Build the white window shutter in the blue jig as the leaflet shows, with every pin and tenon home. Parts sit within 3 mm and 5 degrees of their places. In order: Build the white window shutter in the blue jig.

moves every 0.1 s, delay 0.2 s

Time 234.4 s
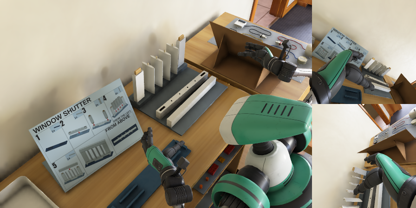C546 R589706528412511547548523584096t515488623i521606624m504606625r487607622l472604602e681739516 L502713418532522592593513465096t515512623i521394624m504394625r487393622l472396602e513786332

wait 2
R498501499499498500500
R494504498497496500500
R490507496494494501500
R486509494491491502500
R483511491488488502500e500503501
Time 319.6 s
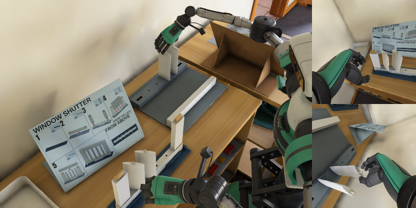C546 R503737570463589524443498418025t512526624i521567626m504567626r487570622l473573609e611697554 L497716373486592536598519490044t512483624i521424626m504423625r488423621l472421609e590710306

R500509501
R500503500
hold
hold
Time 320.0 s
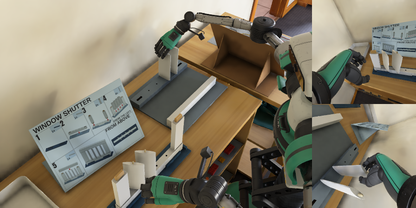C546 R502744570463589525443499418025t512526624i521567626m504567626r487570622l473573609e611698554 L497716373486592536598519490044t512483624i521424626m504423625r488423621l472421609e590710306

Rt501508500i500494500m500494500
Rt501513500i500493500m500493501
Ri500493500m500492501
Ri500493499m500492499
Rt501506499i500493500m500492498
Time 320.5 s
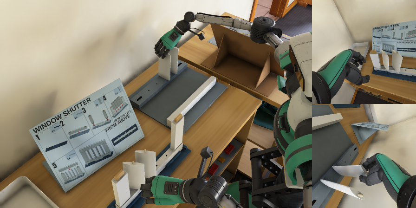C546 R502744569462589525443499418014t513533625i521562626m504563626r487570622l473573609e612698554 L497716373486592536598519490044t512483624i521424626m504423625r488423621l472421609e590710306

Rt501510497i500493499m501488496
Rt502514495i500493499m501488495
Rt502516495i500490497
Rt502519494
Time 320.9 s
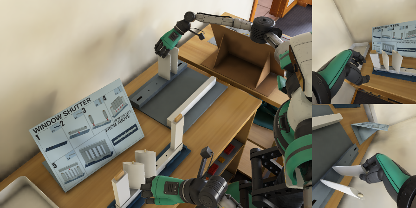C546 R502744569462589525443499418008t513535626i521558627m504557627r487570622l473573609e612698554 L497716373486592536598519490044t512483624i521424626m504423625r488423621l472421609e590710306

Rt503523492
hold
hold
R501496500
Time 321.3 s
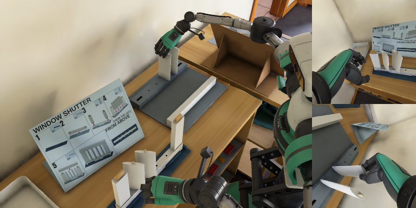C546 R502744569462589525443499418007t514535625i523557627m504556627r487570622l473573609e612698554 L497716373486592536598519490044t512483624i521424626m504423625r488423621l472421609e590710306

R501490500
R500483500
R500479500
R500476500
R500475500
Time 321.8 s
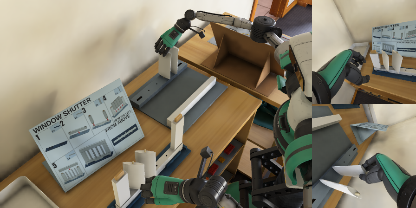C546 R503740570462589525443499418007t514535625i523557627m504556627r487570622l473573609e612697554 L497716373486592536598519490044t512483624i521424626m504423625r488423621l472421609e590710306

R500484500
R500493500
hold
hold
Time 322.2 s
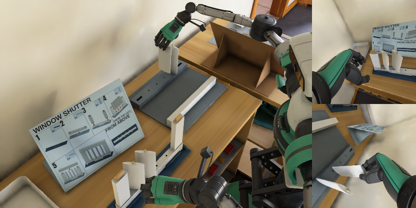C546 R503732570462589525443499418007t514535625i523557627m504556627r487570622l473573609e611695554 L497716373486592536598519490044t512483624i521424626m504423625r488423621l472421609e590710306

R498499484500498500500
R496499468500496500500
R495499455500495500500
R495498449499494500500e500496501
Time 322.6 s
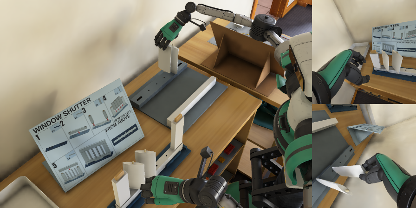C546 R502731568462589524444499417007t514535625i523557627m504556627r487570622l473573609e611695554 L497716373486592536598519490044t512483624i521424626m504423625r488423621l472421609e590710306

R494498445499494500500
R494498445500494500500
R494499444500493500500
R494499444499493500500
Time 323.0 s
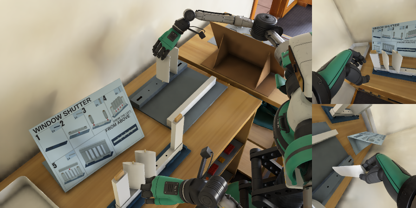C546 R500730547460589521451498413007t514535625i523557627m504556627r487570622l473573609e612695554 L497716373486592536598519490044t512483624i521424626m504423625r488423621l472421609e590711306

R493498444499493500500
R493497445499493500500
R493498445499493500500e482497493
R494498445500494500500
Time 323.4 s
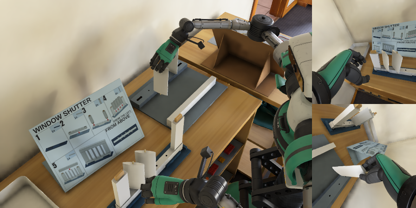C546 R498730524459590517459498409007t514535625i523557627m504556627r487570622l473573609e607695553 L497716373486592536598519490044t512483624i521424626m504423625r488423621l472421609e590711306

R494498445500494500500
R494498445500493500500
R494498445499493500500
R495499445499493500500e474496484
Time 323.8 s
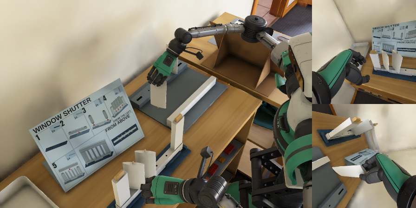C546 R495729500458590512468498405007t514535625i523557627m504556627r487570622l473573609e599694549 L497716373486592536598519490044t512483624i521424626m504423625r488423621l472421609e590710306

R496500445500493500500
R496498445500494500500
R497499444499494500500
R498499445499493500500e475497477
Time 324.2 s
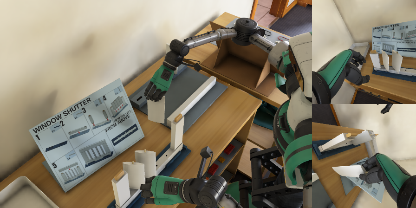C546 R493729477457590507478497403007t514535625i523557627m504556627r487570622l473573609e588693543 L497716373486592536598519490044t512483624i521424626m504423625r488423621l472421609e590710306

R500500445500493500500e475496475
R501500445500494501500e477496474
R503502446499494501500e478499473
R504501449499494501500e481499474
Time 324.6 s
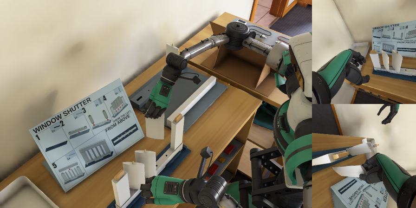C546 R493729454457590503487497401007t514535625i523557627m504556627r487570622l473573609e576692533 L497716373486592536598519490044t512483624i521424626m504423625r488423621l472421609e590710306

R505503457500495500500e484500476
R504502467500496500500e489500482
R503501482
R501501494
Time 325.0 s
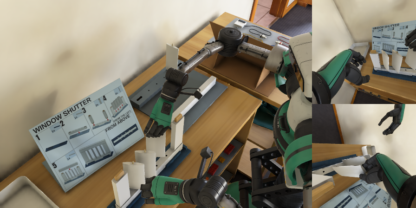C546 R495730433457590499495496400007t514535625i523557627m504556627r487570622l473573609e568692522 L497716373486592536598519490044t512483624i521424626m504423625r488423621l472421609e590710306

hold
hold
R501504501499499500500
R501508501499498500500
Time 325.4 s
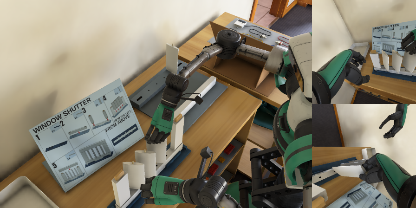C546 R495731428457590498497496400007t514535625i523558627m504556627r487570622l473573609e566692519 L497716373486592536598519490044t512483624i521424626m504423625r488423621l472421609e590711306

R501510501
R500509501
R500509501
R500509500
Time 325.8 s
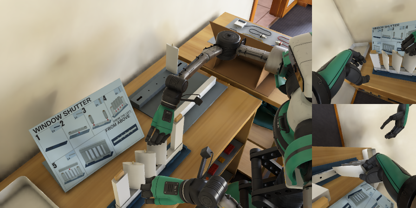C546 R495733428457590496499495400007t514535625i523558627m504556627r487570622l473573609e567694520 L497716373486592536598519490044t512483624i521424626m504423625r488423621l472421609e590711306

R500508500
R500507500
R500505500
hold
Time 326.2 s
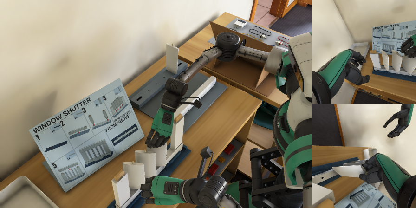C546 R495737428457590496499495400007t514535625i523558627m504556627r487570622l473573609e567696520 L497716373486592536598519490044t512483624i521424626m504423625r488423621l472421609e590711306

R501500500
hold
Rt498491499i501507500m500507500
Rt498487499i500507501
Rt498486498i500507500m501507499
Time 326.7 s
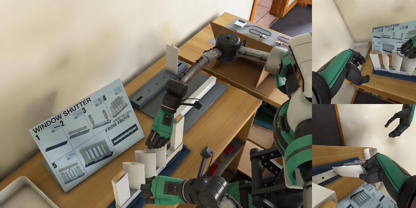C546 R495738428457590496498495400007t514535625i523558627m504557627r487570622l473573609e567696520 L497716373486592536598519490044t512483624i521424626m504423625r488423621l472421609e590711306

Rt498489499i499506500m500508500
Rt499499500m500505499
Rt500504501i499501499m499502500
Rt500506501i499500499
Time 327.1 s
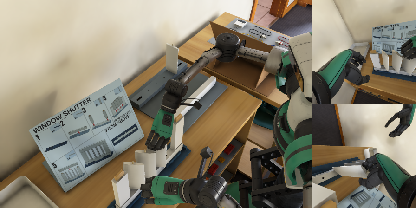C546 R495738428457590496498495400031t511520623i522567627m504567626r487570622l473573609e567697520 L497716373486592536598519490044t512483624i521424626m504423625r488423621l472421609e590711306

Ri499500499
Rt500502500
hold
hold
R500485500
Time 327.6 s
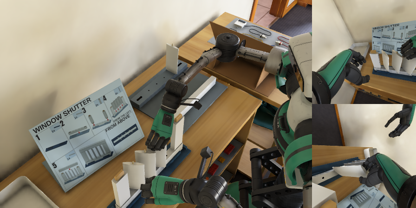C546 R495738428457590496498495400026t511526624i521567626m504567626r487570622l473573609e567697520 L497716373486592536598519490044t512483624i521424626m504423625r488423621l472421609e590711306

R500471501e500486500
R501462504500501500500e502481502
R501464508500502500500e504483505
R502470518500503500500e507486510
